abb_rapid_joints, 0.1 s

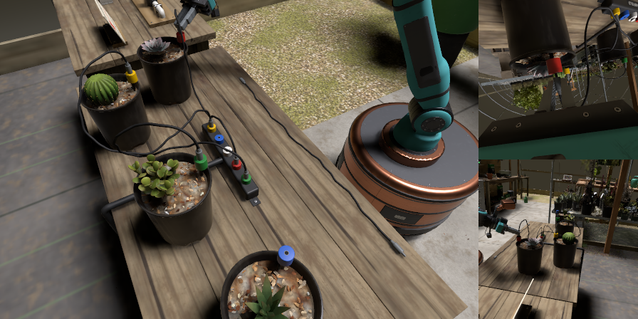R joints 39 27 74 68 66 -92, 904 -440 241, 79 45 -41, -50 87 -1, 12. Camera 1134 459 685, -27 -57 -78, -90 44 -1
MoveAbsJ [39.1,26.7,73.6,68.1,66.5,-91.8], vmax, fine, tool0;
g_MoveTo 12.0;

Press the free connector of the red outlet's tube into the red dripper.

MoveAbsJ [39.0,26.8,73.7,67.5,66.5,-91.5], vmax, fine, tool0;
g_MoveTo 0.0;
